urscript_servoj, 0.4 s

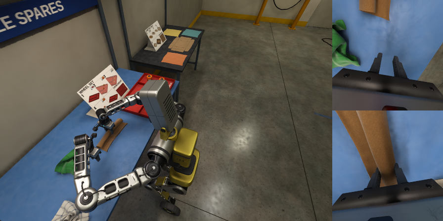R joints 95 5 -95 63 -84 88 -33, 520 8 26, 1 0 -100, 100 1 1, 35. L joints 108 54 -94 103 -77 97 -39, 432 243 102, 0 0 -100, -100 -1 0, 31. Torso joints 311. Base. Camera -131 475 1005, 25 -63 -74, -93 -37 0
servoj([1.6610, 0.0792, -1.6545, 1.0929, -1.4616, 1.5390, -0.5709]) # right
rq_move(173) # right
servoj([1.8772, 0.9374, -1.6460, 1.8059, -1.3501, 1.6940, -0.6877]) # left
rq_move(184) # left
set_torso([0.311])
set_base([0.000, 0.000, 0.0000])

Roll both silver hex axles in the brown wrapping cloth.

servoj([1.6594, 0.0790, -1.6541, 1.0863, -1.4641, 1.5358, -0.5743]) # right
rq_move(195) # right
servoj([1.8775, 0.9388, -1.6458, 1.8081, -1.3501, 1.6937, -0.6869]) # left
